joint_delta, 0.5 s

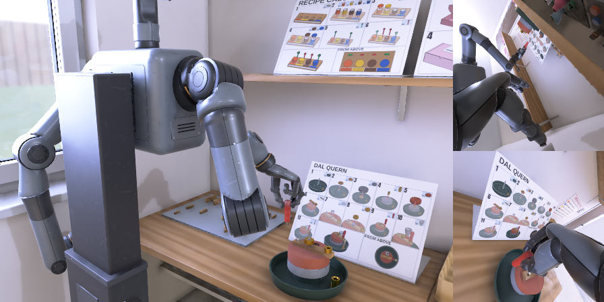R joints -13 29 -40 129 -29 -100 78, 381 -225 199, -1 -12 -99, 74 -67 8, 14, tips 16 32 124, 25 63 125, 6 62 124, -14 43 56. L joints -53 13 -20 63 -10 104 -91, 91 266 114, 88 34 32, -28 93 -22, 96, tips 17 13 122, 29 -106 123, 6 -107 125, -18 -107 121. Torso joints 851. Base. Camera -547 -792 614, 73 64 -23, 66 -75 0

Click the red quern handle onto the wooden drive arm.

R443478629522503437548486t502517495i499490497m500493497r500500500 Li500500500m500500500 B500500500
